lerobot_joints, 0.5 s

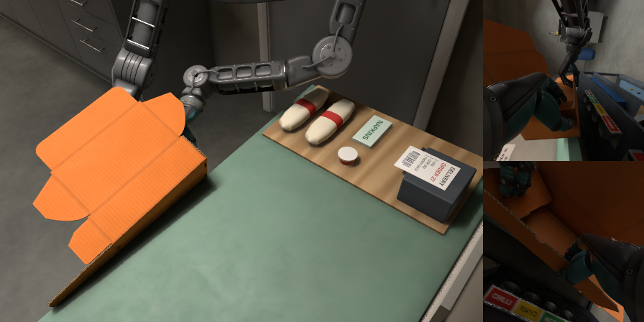R joints 13 24 14 48 123 -76 -114, 551 -377 773, 60 60 -53, 38 37 85, 0, tips 17 38 124, 22 51 124, 5 50 123, -12 46 120. L joints 39 -14 -99 77 -31 -76 38, 398 -260 832, 77 23 -60, -45 85 -26, 41, tips 15 -18 124, 21 -74 125, 4 -76 125, -13 -81 123. Torso joints 355. Base. Camera 1120 -81 1608, -67 -3 -74, 5 100 -8
{"right_j1.pos": 12.5, "right_j2.pos": 23.6, "right_j3.pos": 13.9, "right_j4.pos": 47.5, "right_j5.pos": 122.6, "right_j6.pos": -75.9, "right_j7.pos": -114.2, "right_grip.pos": 0, "right_thumb_x.pos": 17.0, "right_thumb_y.pos": 38.0, "right_thumb_z.pos": 123.5, "right_index_x.pos": 21.6, "right_index_y.pos": 51.0, "right_index_z.pos": 124.4, "right_middle_x.pos": 4.7, "right_middle_y.pos": 49.6, "right_middle_z.pos": 122.8, "right_ring_x.pos": -12.4, "right_ring_y.pos": 46.2, "right_ring_z.pos": 120.5, "left_j1.pos": 39.5, "left_j2.pos": -13.9, "left_j3.pos": -99.0, "left_j4.pos": 76.8, "left_j5.pos": -30.7, "left_j6.pos": -75.7, "left_j7.pos": 37.7, "left_grip.pos": 43, "left_thumb_x.pos": 15.3, "left_thumb_y.pos": -18.2, "left_thumb_z.pos": 124.5, "left_index_x.pos": 21.1, "left_index_y.pos": -73.8, "left_index_z.pos": 125.5, "left_middle_x.pos": 4.0, "left_middle_y.pos": -75.7, "left_middle_z.pos": 125.1, "left_ring_x.pos": -12.6, "left_ring_y.pos": -81.2, "left_ring_z.pos": 122.6, "t1.pos": 354.9, "forward.pos": 0.0, "left.pos": 0.0, "turn_left.pos": 0.0}

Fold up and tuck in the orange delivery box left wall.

{"right_j1.pos": 12.4, "right_j2.pos": 23.4, "right_j3.pos": 13.7, "right_j4.pos": 47.9, "right_j5.pos": 122.4, "right_j6.pos": -75.6, "right_j7.pos": -114.0, "right_grip.pos": 0, "right_thumb_x.pos": 19.0, "right_thumb_y.pos": 70.9, "right_thumb_z.pos": 106.6, "right_index_x.pos": 19.2, "right_index_y.pos": 33.7, "right_index_z.pos": 115.7, "right_middle_x.pos": 4.9, "right_middle_y.pos": 44.2, "right_middle_z.pos": 119.7, "right_ring_x.pos": -11.8, "right_ring_y.pos": 43.6, "right_ring_z.pos": 119.2, "left_j1.pos": 37.0, "left_j2.pos": -12.8, "left_j3.pos": -92.4, "left_j4.pos": 76.4, "left_j5.pos": -27.6, "left_j6.pos": -78.9, "left_j7.pos": 26.4, "left_grip.pos": 40, "left_thumb_x.pos": 14.3, "left_thumb_y.pos": -20.4, "left_thumb_z.pos": 124.5, "left_index_x.pos": 21.1, "left_index_y.pos": -74.5, "left_index_z.pos": 125.5, "left_middle_x.pos": 4.0, "left_middle_y.pos": -73.7, "left_middle_z.pos": 125.1, "left_ring_x.pos": -12.2, "left_ring_y.pos": -73.8, "left_ring_z.pos": 121.5, "t1.pos": 355.0, "forward.pos": 0.0, "left.pos": 0.0, "turn_left.pos": 0.0}
